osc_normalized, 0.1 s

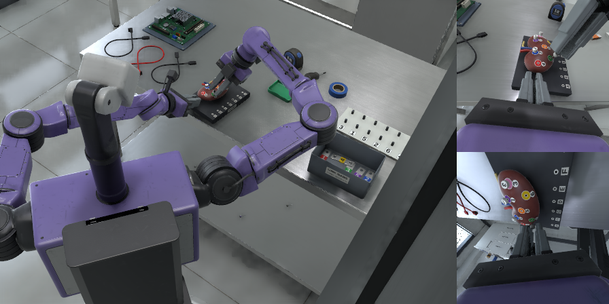R 485 -374 884, 12 53 -84, -80 -46 -40, 15. L 498 -306 840, 41 -77 -50, -88 -47 0, 8. Camera -596 -8 1913, 61 -24 -76, -32 -95 4

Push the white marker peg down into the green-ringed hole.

[-0.009, 0.008, 0.004, 0.000, 0.000, 0.000, 0.69, 0.000, 0.000, 0.000, 0.000, 0.000, 0.000, 0.80]
